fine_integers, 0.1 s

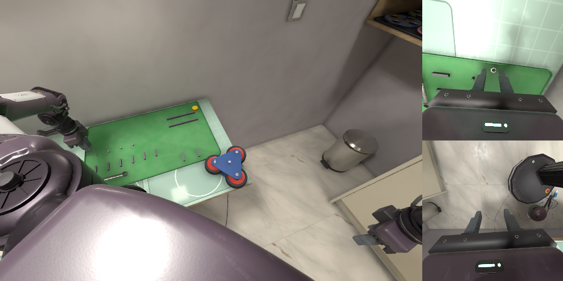R 371 -288 974, 0 1 -100, -82 57 0, 50. L 204 750 828, 0 0 -100, 60 80 0, 28. Base. Head 30 54. Camera 117 39 1474, 51 29 -81, 50 -87 0
37125,-28838,97413,-14522,27829,83,5017,20364,74959,82832,-9937,-29794,61,2846,0,0,0,5248,9428

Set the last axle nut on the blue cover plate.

37081,-28857,97419,-14523,27827,79,5017,20287,74965,81890,-9935,-29808,22,2846,3,-7,-1,5231,9418
